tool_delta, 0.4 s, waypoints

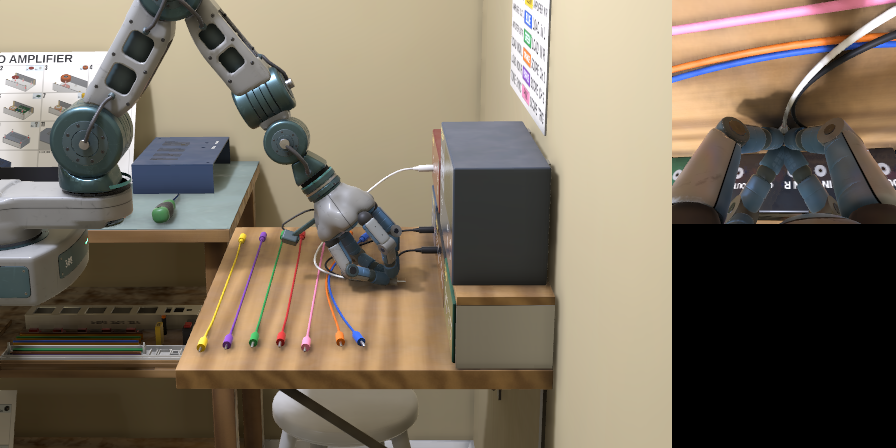R 73 581 1677, 59 80 -10, 68 -43 60, 3, tips 0 -14 155, 13 0 155, 0 9 152, -8 0 153. Base. Camera 604, 0 29 96, 100 2 0

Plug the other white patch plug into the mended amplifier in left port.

R489512478500500500497t500507497i486500493m500492496r509500495 B500500500
